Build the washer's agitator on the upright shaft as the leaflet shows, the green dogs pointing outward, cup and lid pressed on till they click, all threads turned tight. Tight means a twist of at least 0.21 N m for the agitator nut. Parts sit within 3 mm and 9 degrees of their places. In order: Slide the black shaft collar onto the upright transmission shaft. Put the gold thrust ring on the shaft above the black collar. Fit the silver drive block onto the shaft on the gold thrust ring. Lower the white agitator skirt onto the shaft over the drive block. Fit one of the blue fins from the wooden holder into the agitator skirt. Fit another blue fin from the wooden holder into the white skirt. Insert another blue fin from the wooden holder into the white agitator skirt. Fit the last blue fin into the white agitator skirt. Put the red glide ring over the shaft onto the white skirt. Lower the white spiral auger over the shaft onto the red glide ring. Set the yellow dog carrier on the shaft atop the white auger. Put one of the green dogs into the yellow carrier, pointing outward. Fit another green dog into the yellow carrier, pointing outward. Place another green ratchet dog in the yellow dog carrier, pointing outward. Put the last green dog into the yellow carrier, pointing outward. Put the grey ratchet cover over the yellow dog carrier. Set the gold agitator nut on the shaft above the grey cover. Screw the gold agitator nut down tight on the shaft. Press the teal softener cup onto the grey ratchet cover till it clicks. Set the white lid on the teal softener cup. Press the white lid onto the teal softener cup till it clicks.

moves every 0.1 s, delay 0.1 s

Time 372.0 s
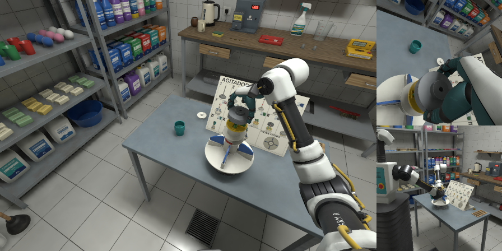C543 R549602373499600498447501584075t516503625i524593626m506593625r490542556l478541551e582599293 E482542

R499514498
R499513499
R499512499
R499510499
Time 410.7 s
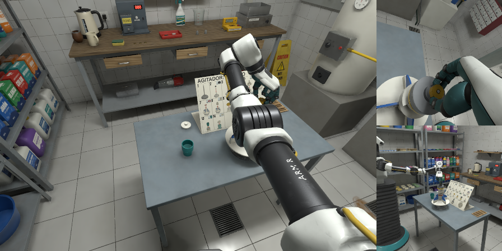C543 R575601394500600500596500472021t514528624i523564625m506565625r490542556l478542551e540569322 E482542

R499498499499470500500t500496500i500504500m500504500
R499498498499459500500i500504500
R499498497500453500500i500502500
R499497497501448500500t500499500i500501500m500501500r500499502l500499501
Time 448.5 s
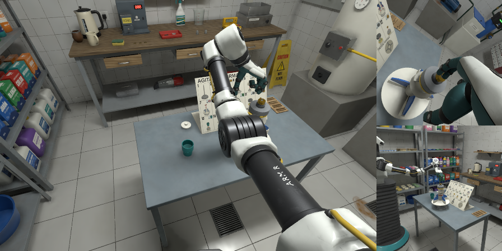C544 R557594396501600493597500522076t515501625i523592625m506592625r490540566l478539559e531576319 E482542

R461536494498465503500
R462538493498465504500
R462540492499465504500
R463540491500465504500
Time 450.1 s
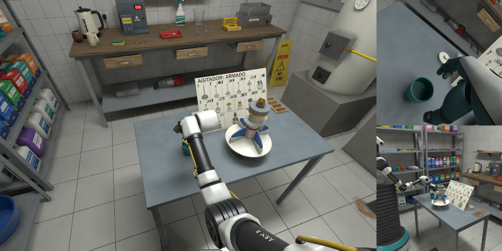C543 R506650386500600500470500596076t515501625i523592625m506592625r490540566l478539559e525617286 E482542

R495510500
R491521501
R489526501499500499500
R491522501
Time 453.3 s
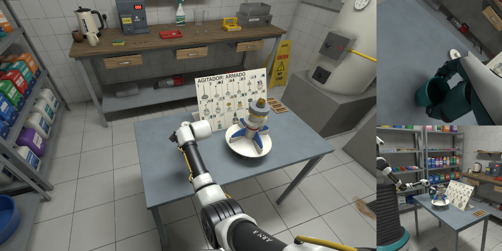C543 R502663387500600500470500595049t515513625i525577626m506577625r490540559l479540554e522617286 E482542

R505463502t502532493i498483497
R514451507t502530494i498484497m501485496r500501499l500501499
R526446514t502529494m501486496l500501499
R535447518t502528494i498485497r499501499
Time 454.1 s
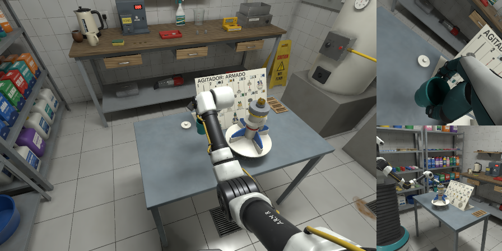C543 R520630396500600500470500595050t515512624i524577625m506577625r490542556l478542551e533609298 E482542

R545452520
R545452519501500500500
R545452518502500501500
R546451517503499501500
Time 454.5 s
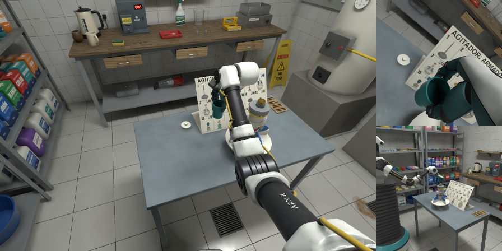C543 R537613404500600500469500595050t515512624i524577626m506577625r490543556l478542551e544598308 E482542

R547452515504499502500t502532493
R549452513505500502500
R551455509506501502500
R553458504505501500500
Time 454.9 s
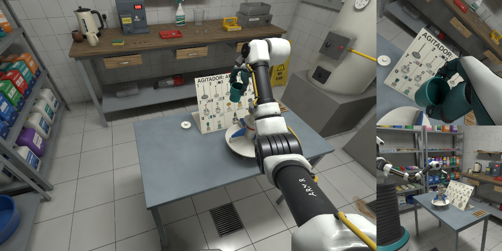C543 R556595410497600505469494595050t515512624i524577626m506577625r490543556l478542551e555585314 E482542

R555462495
R556469484500501498500
R553479474497501498500
R549490467493501498500
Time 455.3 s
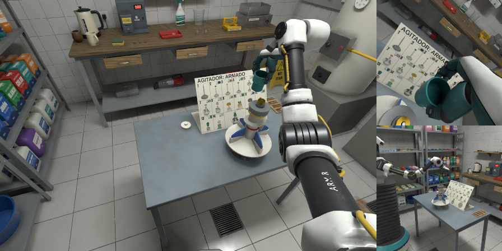C544 R577582408499600508470492595050t515512624i524577626m506577625r490543556l478542551e567576315 E482542

R535497470492500498500t503531494
R518499482
R503498494498500500500
hold
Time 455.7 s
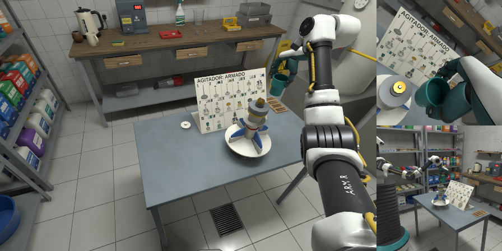C543 R588581399501600500470500595050t515512624i524577626m506577625r490543556l478542551e578574311 E482542

hold
hold
hold
R500498497
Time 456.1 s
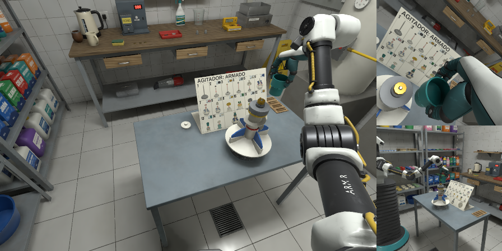C543 R588581399500600500470500595050t515512624i524577626m506576625r490543556l478542551e578574311 E482542

hold
R499498497
hold
hold
hold
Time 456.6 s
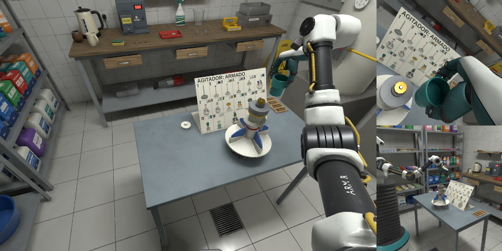C543 R588581399500600500470500595050t515512624i524577626m506576625r490543556l478542551e578574311 E482542

R487499494
R475500490
R467501488
R469503488
R478509491
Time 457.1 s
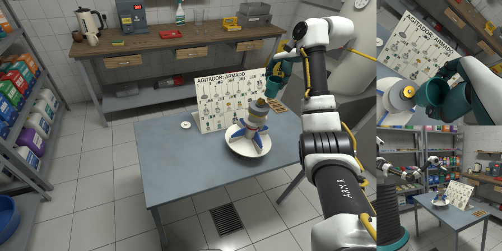C543 R581582396500600500470500595050t515512624i524577626m506576625r490543556l478542551e578579309 E482542

R488514495
R496516498
R498515498
R499511498
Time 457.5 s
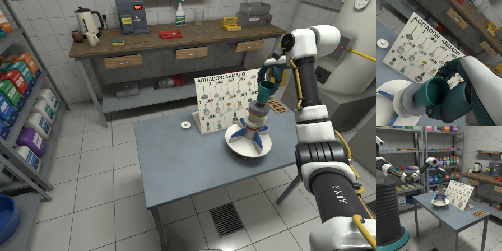C543 R576586394500600500470500596050t515512624i524577626m506576625r490543556l478542551e578584307 E482542

R499505498
R499501498
hold
R499499499
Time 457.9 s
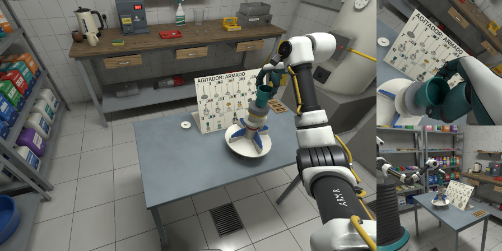C543 R575591394500600500470500595050t515512624i524577626m506576625r490543556l478542551e578586305 E482542

R499499500
R499499500t502532493m500486496
R500499499
hold
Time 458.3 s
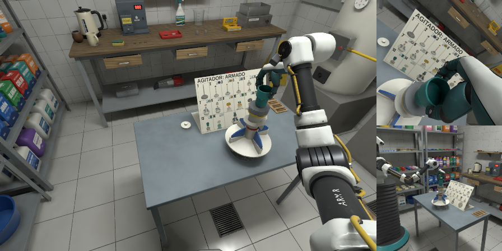C543 R575591395500600500470500596050t515512624i524577626m506576625r490543556l478542551e578586306 E482542

R500498497
hold
hold
R499499498
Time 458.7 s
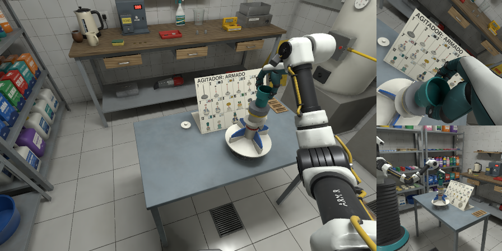C543 R575591394500600500470500595050t515512624i524577626m506577625r490543556l478542551e579586305 E482542

R499500499
hold
hold
hold
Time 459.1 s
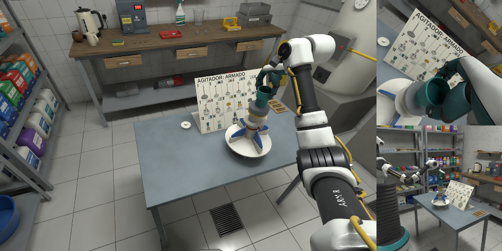C543 R575592394500600500470500596050t515512624i524577626m506576625r490543556l478542551e578586305 E482542

hold
hold
hold
R498498499
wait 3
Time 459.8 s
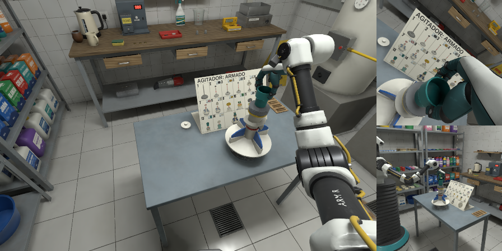C543 R575592395500600500470500595050t515512624i524577626m506576625r490543556l478542551e578586305 E482542

R499501498
R499505498
hold
hold
hold
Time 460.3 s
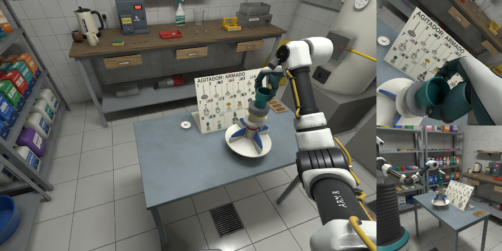C543 R575593395500600500470500595050t515512624i524577626m506577625r490543556l478542551e578587305 E482542

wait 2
R499503499
R499507499
R499511498
R500514499
R500518499
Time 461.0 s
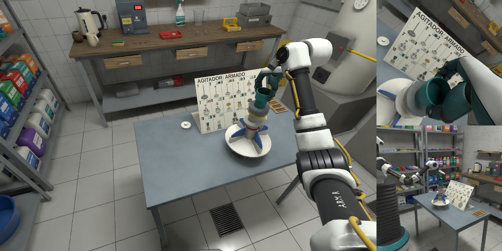C543 R575594395500600501470499596050t515512624i524577625m506576625r490543556l478542551e579587305 E482542

R499520499t503532493m499484496
R499520499t503534492i498483496
Rt504536491i498482496m500483495
hold
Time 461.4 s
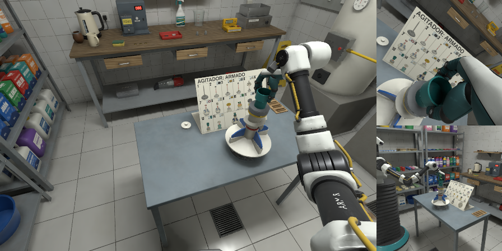C543 R576596396500600502470498596049t514512624i524577625m505576624r490543556l478542551e580588305 E482542

Rt504537491i498482497
Rm500483496
R499517499
R499518499
R499519499
hold
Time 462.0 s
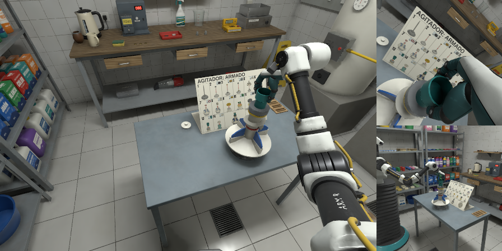C543 R576596396500600502470498595049t514512624i525577625m505576624r490543556l478542551e580588305 E482542

hold
Rt504536492
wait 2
R499514499
R499510499t504535492i497483497m501484496
R499506499
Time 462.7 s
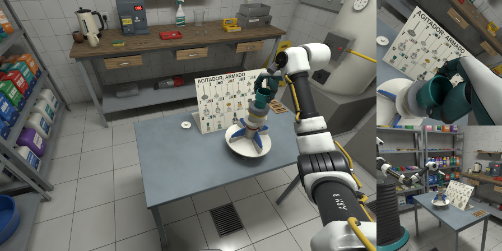C543 R576596396500600502470498595049t514512624i525577625m505576624r490543556l478542551e580589304 E482542

R499502499
R499499499
R499496499499500500500
R499495498t503534493m500485497
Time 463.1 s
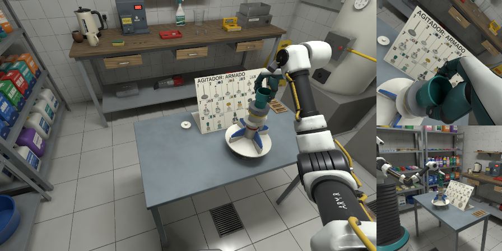C543 R575595395500600501470499595049t514512624i524576625m506576624r490543556l478542551e579588304 E482542

Rt503533493i498484497
Rt503532493i498485497
Rt502530494i498486497m500487496
Rt502528495i498487498m500487497
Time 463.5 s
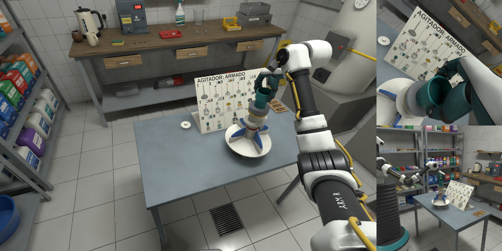C544 R575595394500600500470499595050t514512624i525576625m505576625r490543556l478542551e579588303 E482542

Rt501515499i499493499m500493499
Rt501500500i500499500m501500500
Rt500498500i500502500m500502500
Rt500496500i500504500m500504500
Rt500492499i499510500m500510500r500499502l500499501
Ri499512500m501512500r500496504l500499503
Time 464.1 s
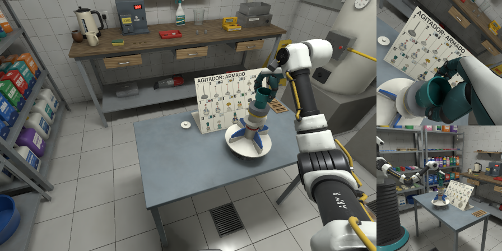C543 R575595394500600500470500595055t515509624i525579625m505579625r490543556l478542551e579588304 E482542

Rt500497500i499508500m501508500r500499505l500499503
Rr500499503l501499505
Rr500501504
Rt501501500i500499500l500500503
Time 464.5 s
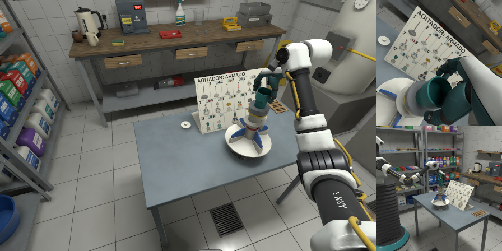C543 R575595394500600500470500595072t514503624i524590626m506589625r490541560l478540555e579587304 E482542

Rt501501500r500501503l500500502
Rr500500502
R499493499
R500482499r500499501l501500501
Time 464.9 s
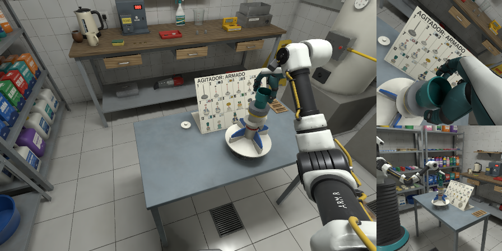C543 R575595394500600500470500595070t515504624i524589626m506589625r490541564l478540558e579588304 E482542

R500472499r500499501
R499468498l500499501
R499474498r500499501
R499484498r500500501
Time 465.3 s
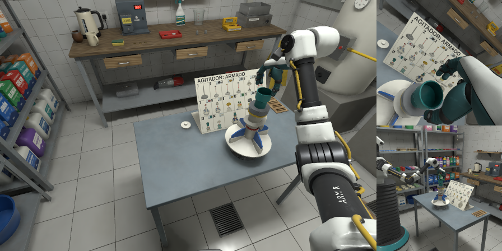C543 R575586394500600500470500595070t515504624i524589626m506589625r490540565l479539559e578584307 E482542

hold
hold
R499499499
R499497498500501500500t500506500i500495500m500495500
R500487496501509499500i500490500
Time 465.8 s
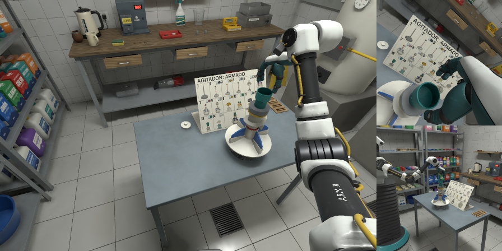C543 R575584394500600500470500595070t515504624i524589626m506589625r490540566l478539560e577582308 E482542

R502477493501518498500t500505500i500496500m500495500
R503473490501524498500t500505500i500496500m500495500
R503477489501524499500t500505500i500498500m500495500
R502485492501517500500t500505500i500496500m500498500r500500499
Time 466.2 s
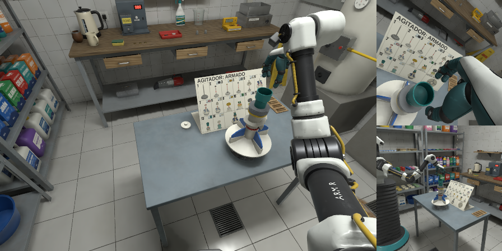C543 R577576392502600501493499600056t515511624i524581626m506582625r490540566l478539560e575582309 E482542

R501493496500508500500t501517498i499490499m500492499r500500497l501501498
Rt500505500i500497500m500497500r500500499l501500500
Rt499497500i500503500m500500501r500500501
Rm500503501
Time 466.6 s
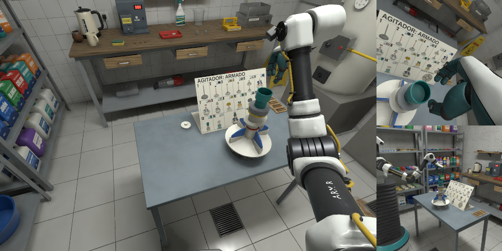C543 R577574391502600501504499600039t516522624i524575625m506577625r490540565l479539559e573582310 E482542

Ri500503500m500502500
B500499502
B500495510
B500488521
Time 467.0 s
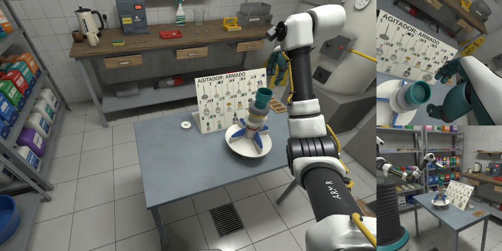C543 R577574391502600501504499600049t515515624i524579625m506579625r490540566l479539560e573582310 E482542

B500482532
B501476542
B501470553
B502466561
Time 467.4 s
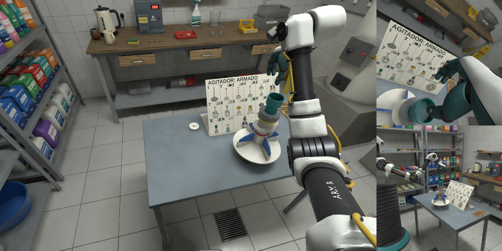C543 R578574391502600501504499600050t515515624i524579625m506579625r490540566l479539560e574582311 E482542

B502462569
B503459574
B503455580
B503454582
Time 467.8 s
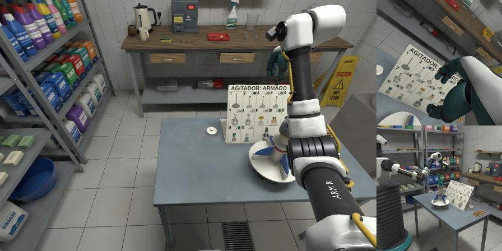C543 R577574391502600501504499600050t515515624i524579625m506579625r490540566l479539560e573582308 E482542

B503454583
B504454584
B503455581
B503456579
